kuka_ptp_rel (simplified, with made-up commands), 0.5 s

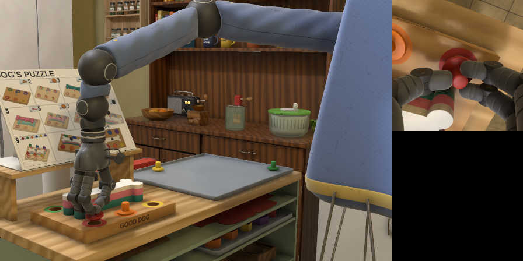R joints 99 -11 -110 85 -69 10 84, 657 310 946, 1 -1 -100, -22 98 -1, 7, tips 0 -17 158, 15 12 160, -15 13 160. Torso joints 767. Base. Camera -244 1116 1338, 58 -80 -15, -81 -59 1

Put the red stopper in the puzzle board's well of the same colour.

PTP_REL {A1 -1.59, A2 2.33, A3 0.38, A4 1.94, A5 2.99, A6 -2.64, A7 -0.03}
GRIP(0.0)
